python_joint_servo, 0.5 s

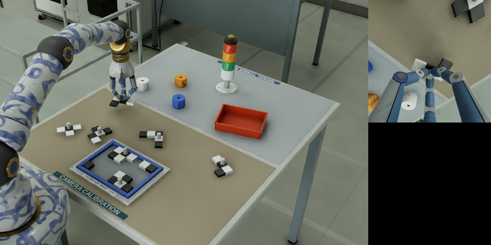R joints -30 62 -13 48 12 71 -93, 634 261 64, 0 0 -100, -39 92 -1, 7, tips 0 -11 146, 10 6 146, -10 6 146. Torso joints 497. Base. Camera -196 -884 985, 57 57 -60, 72 -70 2
arm.servo_j([-0.520, 1.076, -0.231, 0.834, 0.208, 1.246, -1.624])
arm.gripper.move(0.007)
arm.move_thumb(0.000, -0.011, 0.146)
arm.move_index(0.010, 0.006, 0.146)
arm.move_middle(-0.010, 0.006, 0.146)
torso.move(0.497)
base.move(0.000, 0.000, 0.000)

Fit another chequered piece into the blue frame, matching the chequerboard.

arm.servo_j([-0.553, 0.739, -0.402, 1.471, 0.323, 0.998, -1.281])
arm.gripper.move(0.017)
arm.move_thumb(0.000, 0.010, 0.132)
arm.move_index(-0.018, -0.011, 0.124)
arm.move_middle(0.017, -0.010, 0.125)
